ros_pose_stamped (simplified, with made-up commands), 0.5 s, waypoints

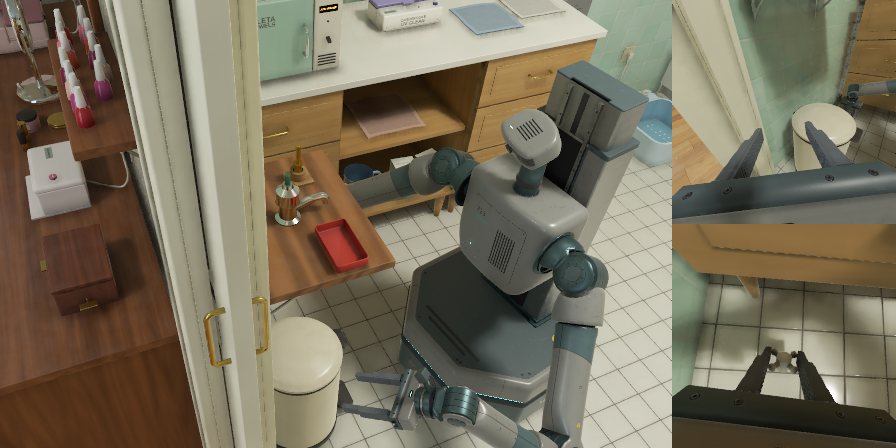R 557 -625 71, -8 -34 -94, -97 25 -1, 46. L 665 135 532, 51 -75 -42, -82 -57 5, 76. Camera 1185 729 1858, -42 -58 -70, -83 55 5
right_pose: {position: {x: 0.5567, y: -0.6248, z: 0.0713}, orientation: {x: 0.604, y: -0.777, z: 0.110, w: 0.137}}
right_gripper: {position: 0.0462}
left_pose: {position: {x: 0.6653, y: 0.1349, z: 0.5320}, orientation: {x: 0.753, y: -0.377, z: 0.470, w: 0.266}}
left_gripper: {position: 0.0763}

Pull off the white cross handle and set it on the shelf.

right_pose: {position: {x: 0.5572, y: -0.6191, z: 0.2088}, orientation: {x: 0.604, y: -0.778, z: 0.107, w: 0.137}}
right_gripper: {position: 0.0363}
left_pose: {position: {x: 0.6653, y: 0.1347, z: 0.6604}, orientation: {x: 0.753, y: -0.377, z: 0.470, w: 0.266}}
